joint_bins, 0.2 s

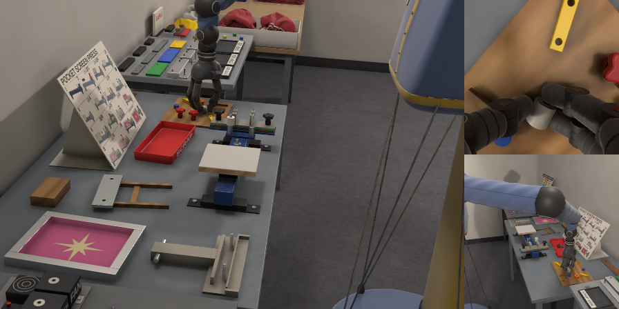R joints 91 45 -116 98 -64 -3 107, 753 -317 30, 0 1 -100, 82 58 0, 12, tips 0 -20 176, 15 9 178, -15 19 178. Torso joints 781. Base. Camera 475 1714 801, 8 -90 -42, -99 -11 5

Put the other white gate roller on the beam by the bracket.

128 128 128 128 128 128 128 0 128 128 128 128 128 128 128 128 128 128 128 128 128
